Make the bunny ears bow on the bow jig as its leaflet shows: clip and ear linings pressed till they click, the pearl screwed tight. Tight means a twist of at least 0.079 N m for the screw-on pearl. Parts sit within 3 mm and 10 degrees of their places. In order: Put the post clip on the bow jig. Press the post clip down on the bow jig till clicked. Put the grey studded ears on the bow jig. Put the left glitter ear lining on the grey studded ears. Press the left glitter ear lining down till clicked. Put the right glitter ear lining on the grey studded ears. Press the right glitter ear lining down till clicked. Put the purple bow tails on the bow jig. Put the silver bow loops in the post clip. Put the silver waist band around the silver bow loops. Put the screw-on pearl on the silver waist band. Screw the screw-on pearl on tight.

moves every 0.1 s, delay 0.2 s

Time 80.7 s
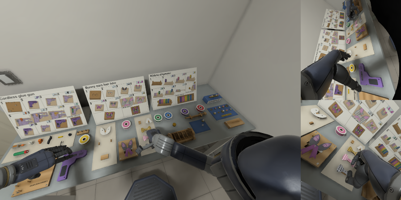C547 R501660309502600490474510596010t517529607i518565608m506543574r490540566l478539560e579627263 L395627275477595522424496435096t515512623i521394624m504394625r487393622l472396602e422630213

R501502499
hold
hold
hold
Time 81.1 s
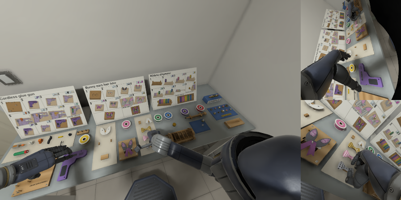C547 R501661309503599489475511596010t517529607i518565608m506543574r490540566l478539560e579627263 L395627275477595522424496435096t515512623i521394624m504394625r487393622l472396602e422630213

R500507498
R500514497e507495507
R501516497e508494510
R501514498e507495509
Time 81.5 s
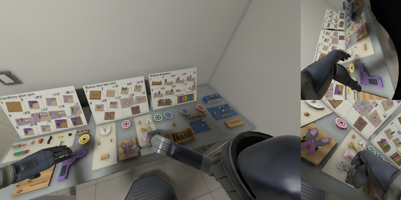C547 R501666308503599489475511596010t517529607i518565608m506543574r490540566l478539560e580626265 L395627275477595522424496435096t515512623i521394624m504394625r487393622l472396602e422630213

R501511498
R501507498t500504500i500496500
R501504499t500505500i500495500
hold
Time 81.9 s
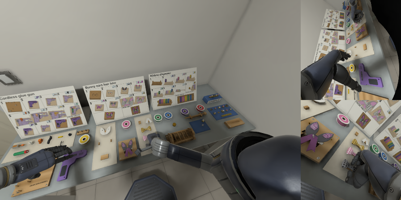C547 R501670307503599489475511596009t517530607i518565608m506543574r490540566l478539560e583624267 L395627275477595522424496435096t515512623i521394624m504394625r487393622l472396602e422630213

Ri500495500
Ri500495500
Rt500501500i500495500
Rt500498499i500499499
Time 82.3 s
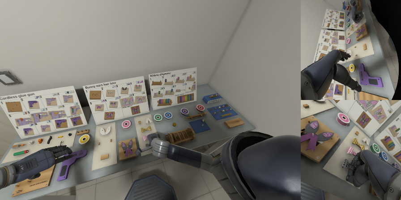C547 R501670308503599489475511596002t517534607i518559608m506543574r490540566l478539560e583624267 L395627275477595522424496435096t515512623i521394624m504394625r487393622l472396602e422630213

Rt501501498i501498498m500500498r500500498l501500498
Rt501503497i501497497m500500497r500500497
Rm500500497r500500497l501501497
Rt500504499i500496499m500500497r500500497
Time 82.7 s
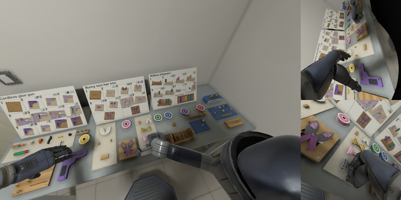C547 R501670308503599489475511596002t518534606i519558607m506543573r490540565l479539558e583624267 L395627275477595522424496435096t515512623i521394624m504394625r487393622l472396602e422630213

Rm500500497r500500497l501500497
Rm500500497r500500497l500500498
Rt501504499m500500497r500500497l500500498
Rt501505498i501496498m500500497r500500497l500500498
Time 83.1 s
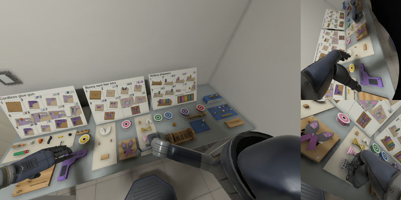C547 R501670308503599489475511596001t518534606i518557607m506543569r490540561l479540555e583624267 L395627275477595522424496435096t515512623i521394624m504394625r487393622l472396602e422630213

R501497499
R501494499t500505498m500500497r500501498l500501498
R500490499501500500500
R499484499501500501500
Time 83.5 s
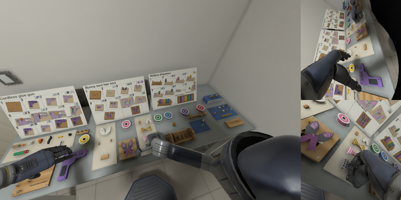C547 R501668307503599489475511596001t518534606i519557607m506543565r490541558l479540552e583624267 L395627275477595522424496435096t515512623i521394624m504394625r487393622l472396602e422630213

R493479498506500505500m500501498r500501499l500501499
R484476494515500512500e513488517
R471478490519499516500e507486532
R457484488517497516500m500501500r499501499e486496537
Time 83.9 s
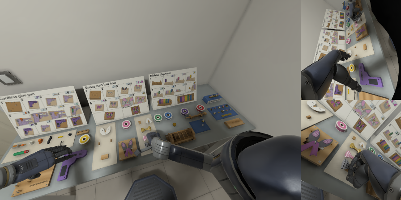C547 R496659307491599505474493596001t517535606i519557607m506544563r490542557l478541551e585622270 L395627275477595522424496435096t515512623i521394624m504394625r487393622l472396602e422630213

R452491489511497510500e465512521
R456497492502498499500e452526490
R460500494496499492500e444532461
R466505493495499490500e442528441
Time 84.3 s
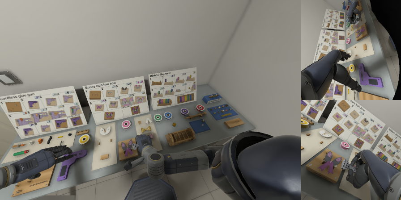C547 R477656304482597516472479594002t517535606i519557607m506545563r490542556l478542551e572627277 L395627275477595522424496435096t515512623i521394624m504394625r487393622l472396602e422630213

R474511495495499489500
R481515497496499489500
R490515498498499493500
R497511501
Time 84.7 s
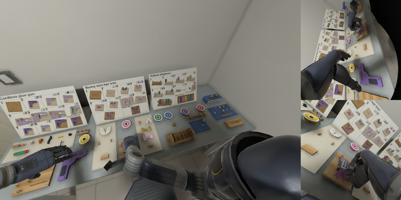C547 R465661301499600507469493595002t517535606i519557607m506545563r490542556l478542551e547635248 L395627275477595522424496435096t515512623i521394624m504394625r487393622l472396602e422630214

R502506503
R502502501
hold
hold
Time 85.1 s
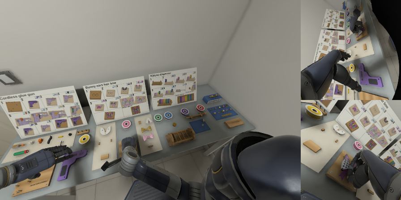C547 R465663302499600507468493595002t517535606i519557607m506545563r490542556l478542551e545635246 L395627275477595522424496435096t515512623i521394624m504394625r487393622l472396602e422630213

hold
R501500500
hold
hold
R502500500499502501500
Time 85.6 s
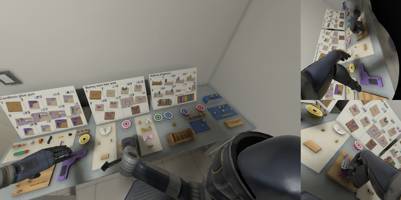C547 R465664302499600507468493595002t517535606i519557607m506545563r490542556l478542551e545635246 L395627275477595522424496435096t515512623i521394624m504394625r487393622l472396602e422630213

R502501500499504501500
R501503500500504501500
R501504500
R501503499500500500500
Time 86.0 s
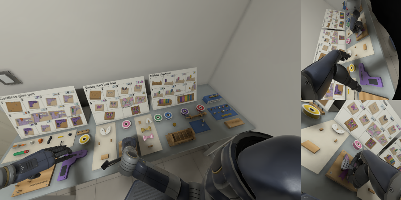C547 R465665302499600507473493596002t517535606i519557607m506545563r490542556l478542551e545634245 L395627275477595522424496435096t515512623i521394624m504394625r487393622l472396602e422630213

R501502499
hold
R501501499
hold
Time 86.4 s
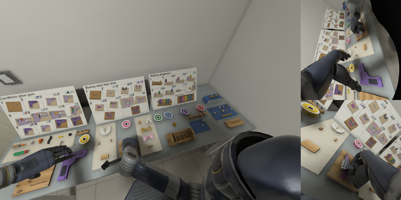C547 R465665302499600507473493596001t517535606i519557607m506545563r490542556l478542551e545635245 L395627275477595522424496435096t515512623i521394624m504394625r487393622l472396602e422630213

hold
hold
R501501500
Rt501503499i500497499
Rt500501500i500499500
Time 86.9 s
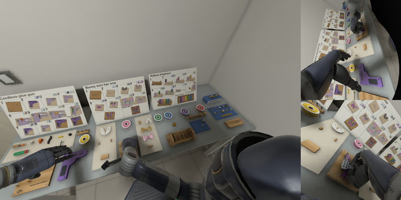C547 R465666302499600507472493596001t517535606i519557607m506545563r490542556l478542551e545635246 L395627275477595522424496435096t515512623i521394624m504394625r487393622l472396602e422630214

Rt500499500i500501500
Rt500498501i500502500
Rt500496501i500503499
Rt500497501
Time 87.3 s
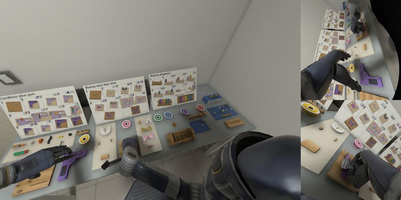C547 R465666302499600507472493596003t517534605i519559608m506545563r490542556l478542551e545635246 L395627275477595522424496435096t515512623i521394624m504394625r487393622l472396602e422630214

Ri500501500
R501501499
Rt500498500
R501500499t500497501
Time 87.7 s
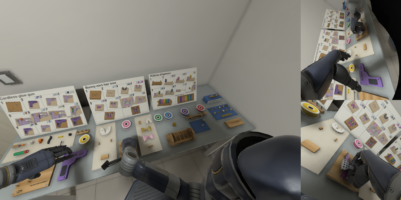C547 R465666302499600507473493596005t517532605i518561607m506545563r490542556l478542551e545635246 L395627275477595522424496435096t515512623i521394624m504394625r487393622l472396602e422630214

R501499499
hold
R501499500
hold
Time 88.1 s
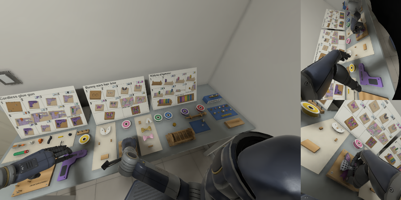C547 R465666302499600506473493596007t517530606i518561607m506545563r490542556l478542551e545635245 L395627275477595522424496435096t515512623i521394624m504394625r487393622l472396602e422630213

hold
hold
hold
Rt500500501e496498490
Rt500501500e493497482
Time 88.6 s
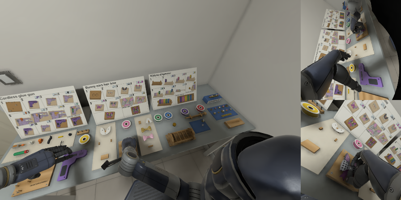C547 R465666302499600507473493596008t517530606i518561607m506545563r490542556l478542551e545634245 L395627275477595522424496435096t515512623i521394624m504394625r487393622l472396602e422630213

Rt500501500e491496479
Re490494477
Re488492474
R501499499t500497500i500504500m500500501r500500501l500500501e486491474
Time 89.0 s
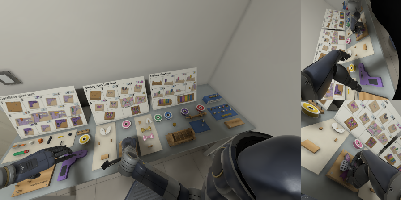C547 R465665302499600506473494596007t517531606i518561607m506545563r490542556l478542551e541633236 L395627275477595522424496435096t515512623i521394624m504394625r487393622l472396602e422630214

R501494499t500496501i499504500m500499505r500499502e489493482
R502486500t500498500m500500506r500498506l501498505
R507474502501498500500m500500506r500499504l500499503
R514465503502494500500i500501500m500500506l501497504
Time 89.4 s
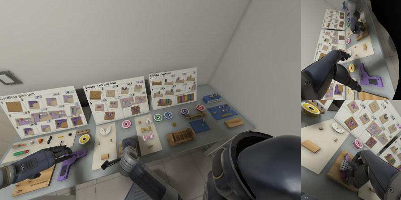C547 R465664302499600506472494596011t517528607i518564607m506544566r490541558l478541552e536630229 L395627275477595522424496435096t515512623i521394624m504394625r487393622l472396602e422630214

R524467506504490500500m500499505r500500502l501498503e519504506
R532472509506486500500l501499503e521499492
R537476511506484500500r500500502e511490474
R543480512507482499500r500500502e502484465
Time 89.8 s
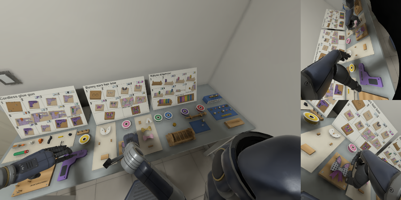C547 R472651305498599511462489592011t517528606i518565608m506544573r490540562l479538557e542630228 L395627275477595522424496435096t515512623i521394624m504394625r487393622l472396602e422630214

R549484514508480498500r500500502l500501501e500486472
R553487516508479496500r500500502e504494488
R553489517508478496500e504502504
R555491518508477495500e499509517
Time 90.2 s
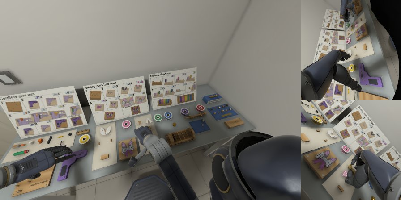C547 R494642312495598522434481573011t517528606i518565608m506544574r490540565l478539559e543625217 L395627275477595522424496435096t515512623i521394624m504394625r487393622l472396602e422630214

R558493519507476494500e493516533
R559494519506475494500
R560496520504474493500
R558499519502476492500
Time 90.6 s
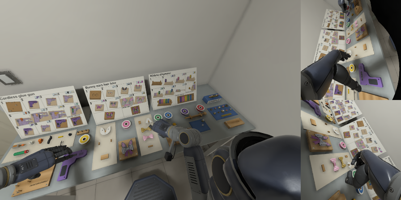C547 R515638319494595530414480547011t517528606i518565608m506544574r490540566l478539559e541631230 L395627275477595522424496435096t515512623i521394624m504394625r487393622l472396602e422630214

R554500518501478493500
R548501516500480494500
R533500511499486495500e524499537
R519501505498492496500e528498514
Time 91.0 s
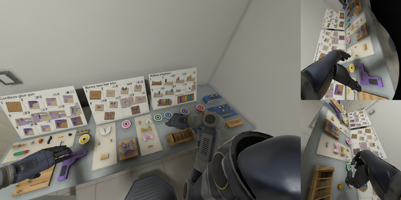C547 R541638327492594532401489510011t517528606i518565608m506544574r490540566l478539559e546635257 L395627275477595522424496435096t515512623i521394624m504394625r487393622l472396602e422630213

R515502502498495497500e527497505
R513502502499496498500e521497504
R512501503499496498500e519497505
R511501503499496498500e519496505
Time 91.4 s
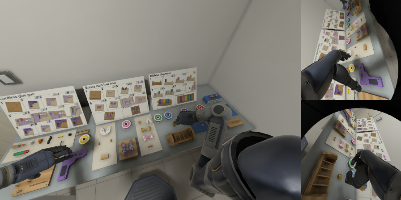C547 R548638329493595530400493501011t517528606i518565608m506544574r490540566l478539559e557634261 L395627275477595522424496435096t515512623i521394624m504394625r487393622l472396602e422630213

R511501503499495498500e518496504
R511501503499495499500e517495505
R512501503499496499500e517495505
R512501503500496498500e517495504
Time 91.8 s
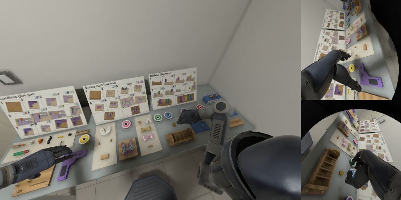C547 R552639331494596528400496494011t517528606i518565608m506544574r490540566l478539559e565632263 L395627275477595522424496435096t515512623i521394624m504394625r487393622l472396602e422630213

R517501505499493498500e525491507
R535505512496484496500e549477516
R552510518494477494500e565460525
R559514520491475494500e562450531
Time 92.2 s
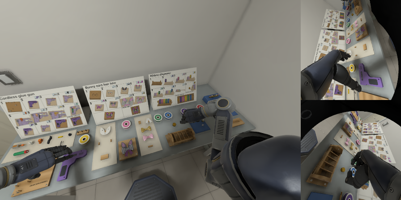C547 R560639333494597525401498483011t517528606i518565608m506544574r490540566l478539559e578626267 L395627275477595522424496435096t515512623i521394624m504394625r487393622l472396602e422630213

R556516519490476495500e548446535
R547519517491480496500e533449536
R540521514492482497500e519452538
R533524511493485498500e503463539
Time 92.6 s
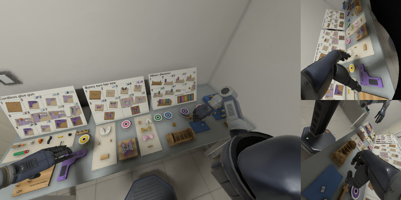C547 R586648342495600508416500446011t517528606i518565608m506544574r490540566l478539559e600604281 L395627275477595522424496435096t515512623i521394624m504394625r487393622l472396602e421630213

R525529508494489498500e488479536
R515529504496493498500e484492527
R506521500
R500511498
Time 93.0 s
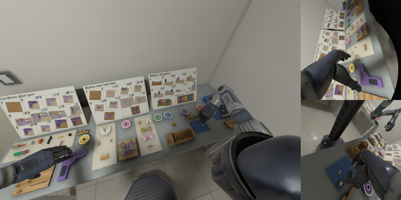C547 R597659345497600497427496432011t517528606i518565608m506544574r490540566l478539559e598593297 L395627274477595522424496435096t515512623i521394624m504394625r487393622l472396602e422630213

R499505498
hold
hold
hold
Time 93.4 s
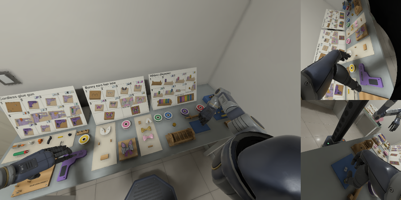C547 R598663345497600497427496432011t517528606i518565608m506544574r490540566l478539559e596594298 L395626274477595522424496435096t515512623i521394624m504394625r487393622l472396602e421630213

hold
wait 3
R498499498
hold
hold
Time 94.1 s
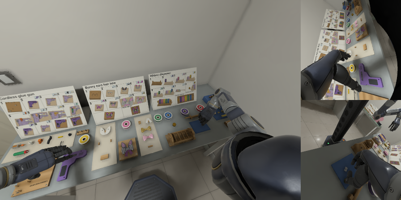C547 R597663345497600497427496432011t517528606i518565608m506544574r490540566l478539559e596594298 L395626274477595522424496435096t515512623i521394624m504394625r487393622l472396602e421630213

hold
R500507498
R499515497
R499516497
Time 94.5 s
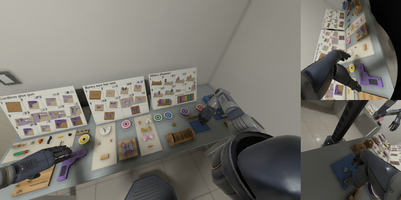C547 R597663345497600497427496432011t517528606i518565608m506544574r490540566l478539559e596595298 L395626275477595522424496435096t515512623i521394624m504394625r487393622l472396602e421630213

R499513498
R499510498500501500500
R499508499t500504500i500496500
Rt500505500i500495500
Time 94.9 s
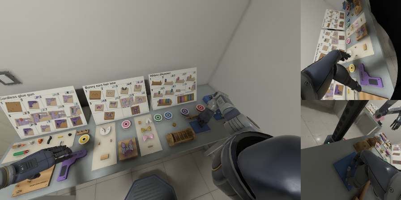C547 R597670344497600497426496432011t517528606i518565608m506544574r490540566l478539559e594596299 L395626274477595522424496435096t515512623i521394624m504394625r487393622l472396602e421630213

R500501499
Ri500495500
Ri500495500
Rt500498500i500498500
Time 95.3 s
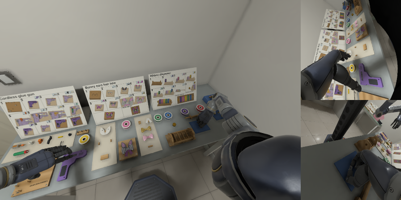C547 R597671344497600497426496433005t517532606i518561608m506544574r490540566l478539559e593596300 L395627275477595522424496435096t515512623i521394624m504394625r487393622l472396602e422630213

Rt500500499i500499499
Rt501502498i501498498m500500498r500500498l501500498
R500500499t501503499m500500497r500500497
R499495499t500503500i500497499m500500497l501500497
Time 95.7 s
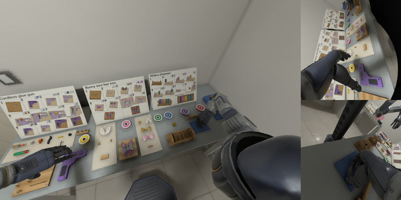C547 R597671344497600497426496433005t517531605i518559607m506544574r490540566l478539559e593596300 L395627275477595522424496435096t515512623i521394624m504394625r487393622l472396602e422630213

R499490499i500495499m500500497r500500497
R499482499t500504498i501494498m500500497r500500497l500500498
R497475498501499500500t500505498m500500497l500500498
R489468495503497501500t500506497i501494497m500500497r500500497l500501498e517499479
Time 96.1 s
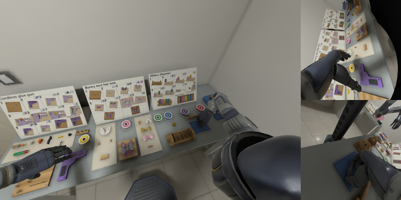C547 R597669344497600497426496433004t518533606i518559608m506544570r490540562l479539556e595596298 L395626274477595522424496435096t515512623i521394624m504394625r487393622l472396602e421630213

R481462492505495501500m500500497l501501498e521497474
R473462488508493501500m500500497r500501497l500501498e523492472
R463467484509490501500e523486474
R455472482510488501500m500501498r500501498l500501498e522479479
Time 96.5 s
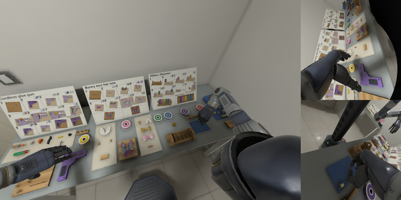C547 R591654342497600503430500428004t518533606i518559608m507544566r490540559l479540553e604594287 L395626274477595522424496435096t515512623i521394624m504394625r487393622l472396602e421630213

R449476480511487500500e518476486
R445480478511486500500e510485492
R442485478510486500500m500500499r500501499e501496500
R442488479508486499500e495502510
